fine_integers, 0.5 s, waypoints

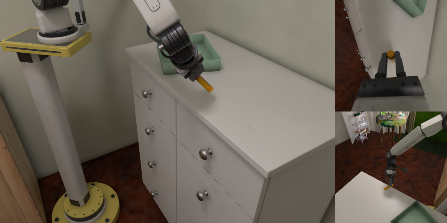R 590 -88 84, 14 64 -75, 55 58 60, 17. Camera 708 -773 441, -23 79 -57, 96 27 -2
59021,-8841,8353,-9041,-27346,-10721,1708

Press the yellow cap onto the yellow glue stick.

58634,-9040,7540,-4193,-30470,-9771,25
